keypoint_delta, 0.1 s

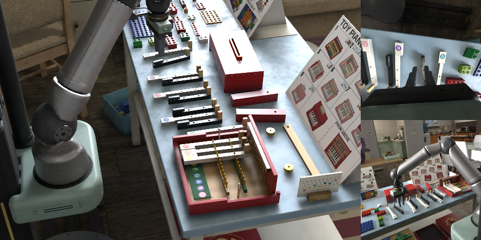R -78 988 1604, 0 100 0, -42 0 91, 18. Base. Camera 1059, -1 63 78, 100 1 0

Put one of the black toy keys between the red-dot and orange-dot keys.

R497508508500500500499500500 B500500500
